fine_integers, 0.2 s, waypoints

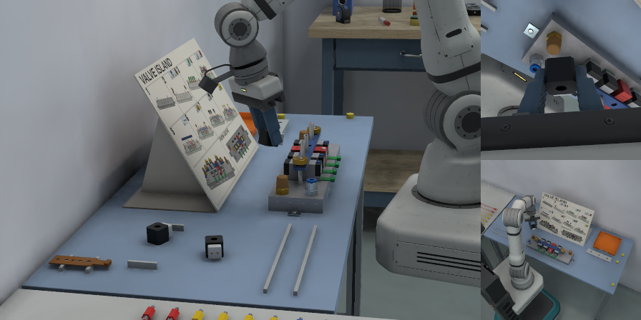R 377 178 143, -19 -21 -96, 82 -57 -4, 30. Camera -178 1516 566, 40 -86 -31, -91 -41 -2
37724,17772,14336,26695,14061,-4139,2961

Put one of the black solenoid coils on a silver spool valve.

36427,12379,14760,28749,9569,-5693,179
